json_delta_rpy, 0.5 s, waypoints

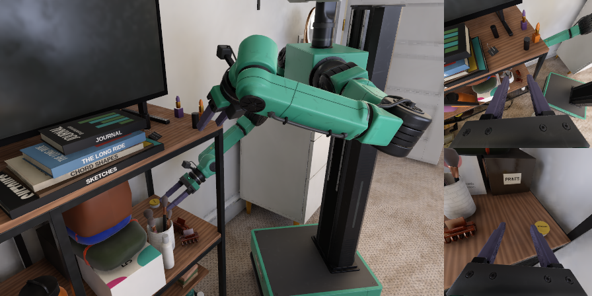R 582 -29 545, 80 34 -49, 39 -92 0, 55. L 419 279 973, 32 -64 -70, -89 -45 0, 39. Camera 459 937 1219, -9 -90 -43, -99 11 -2

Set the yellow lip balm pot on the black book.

{"right": {"position": {"x": 30.1, "y": -47.4, "z": -13.8}, "rotation": {"roll": -1.1, "pitch": 2.3, "yaw": -10.9}}, "left": {"position": {"x": 0.5, "y": 0.0, "z": -0.3}}}
